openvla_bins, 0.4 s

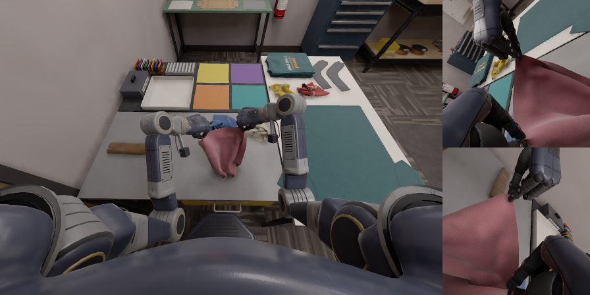R 97 -79 661, 0 29 96, -97 -23 7, 0, tips 11 40 124, 17 50 125, 6 45 62, -10 43 56, -22 42 51. L -79 -49 644, -1 29 96, -86 49 -16, 0, tips 14 -39 124, 17 -51 126, 6 -45 63, -10 -43 56, -22 -42 51. Base. Head 0 60. Camera 1530, 0 -50 -87

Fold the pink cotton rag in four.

127 116 98 139 125 110 0 128 128 128 128 128 128 128 128 128 128 128 128 128 128 128 123 106 104 142 140 170 0 128 128 128 128 128 128 128 128 128 128 128 128 128 128 128 128 128 128 128 128
